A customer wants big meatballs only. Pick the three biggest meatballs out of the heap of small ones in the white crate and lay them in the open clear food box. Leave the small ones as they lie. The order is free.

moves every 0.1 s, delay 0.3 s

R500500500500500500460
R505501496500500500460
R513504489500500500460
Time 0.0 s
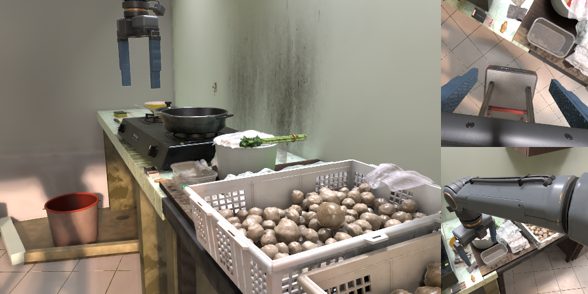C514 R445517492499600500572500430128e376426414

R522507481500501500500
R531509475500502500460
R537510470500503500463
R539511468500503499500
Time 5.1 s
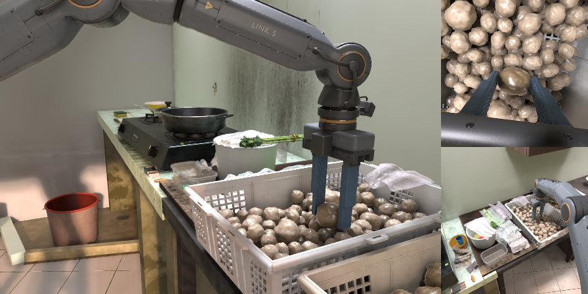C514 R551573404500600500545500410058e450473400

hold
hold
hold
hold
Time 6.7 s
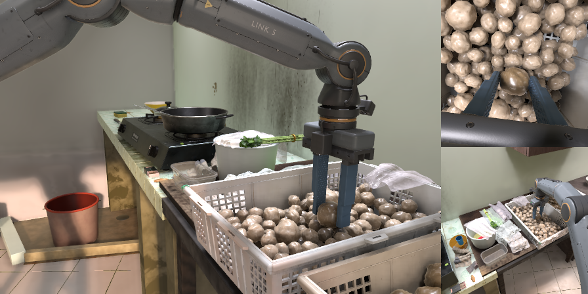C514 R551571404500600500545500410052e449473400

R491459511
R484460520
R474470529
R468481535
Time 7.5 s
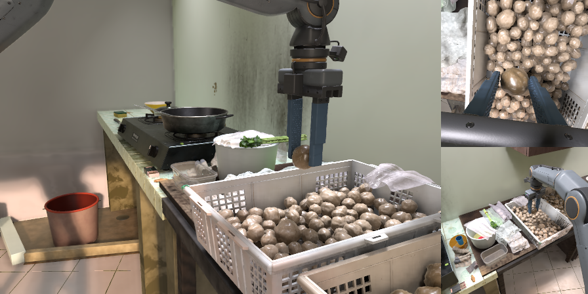C514 R537547421500600500545500410052e434454407

R465496540501499501500
R466498540
R465500540
R465501540
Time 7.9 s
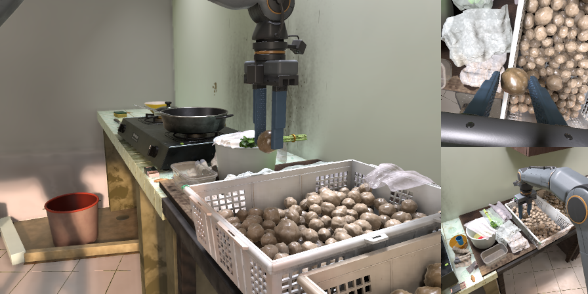C514 R521544439501600500546499411052e422445413

R465501540
R465501540500499500500
R465501540
R465501540
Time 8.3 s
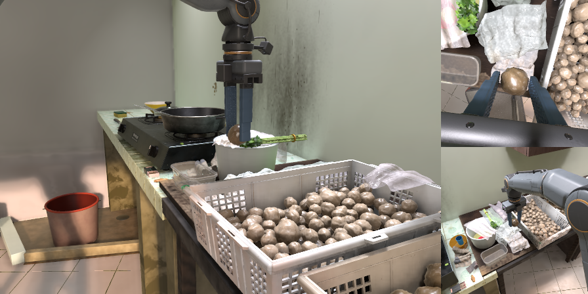C514 R505544456500600500546500411052e413440418

R466501540501499501500
R466503540
R467510538
R470519534
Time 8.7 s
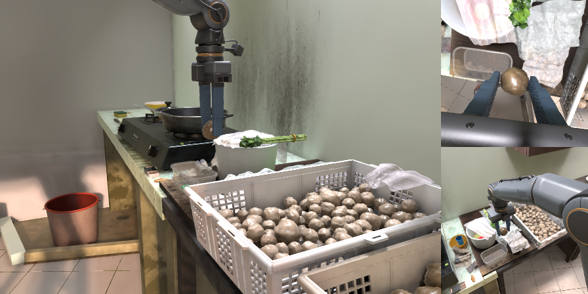C514 R490545474501600500547499412052e405437423

R477530526
R485533518
R492527509
R497517504
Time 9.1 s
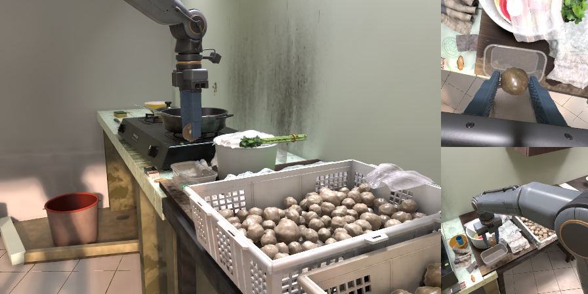C514 R477553489500600500547499412052e402438429

R499508501
hold
hold
hold
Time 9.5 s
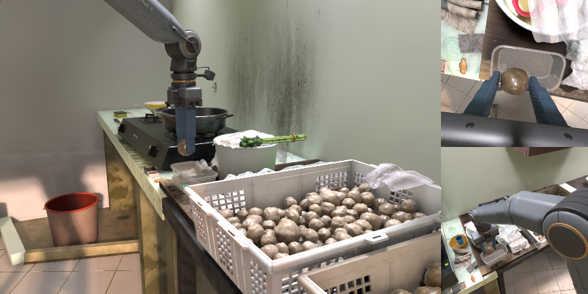C514 R475562491500600500547500412052e404440432

R501511499
R501523499
R501532500
R500534500
R500529500
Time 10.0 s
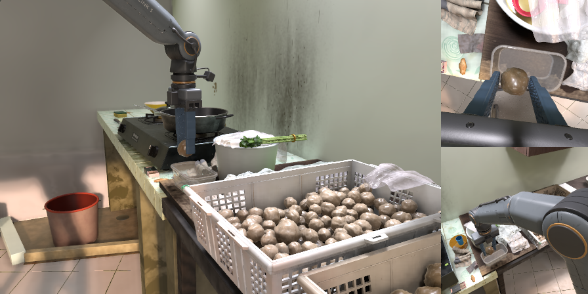C514 R475565491500600500547500412052e405441434

R500520500
R500515500
R500513500500499500510
R500507500500499500506
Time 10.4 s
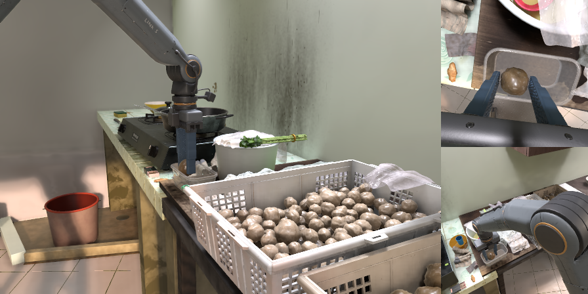C514 R475578491500600500547500412052e410445437

hold
hold
hold
hold
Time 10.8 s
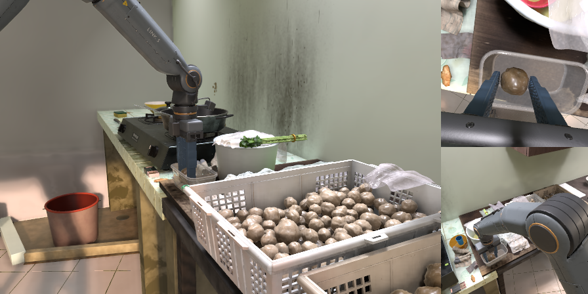C514 R475583491500600500548500412061e411447438

hold
hold
R500493500
R500485500
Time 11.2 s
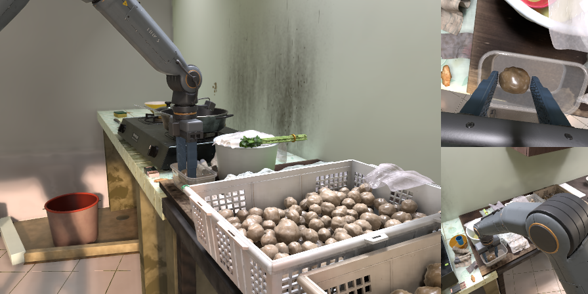C514 R475583491500600500548500412058e411447438

R500476500
R500468500500500500497
R500458499500501500500
R501451499500502500500
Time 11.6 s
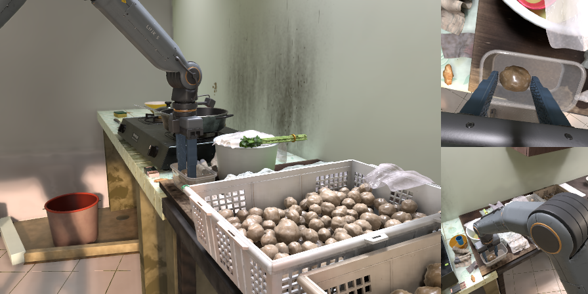C514 R475579491500600500548500412058e409444437

R504450494500504500500
R508453486500506500500
R515465473500507501500
R522478463499506501500
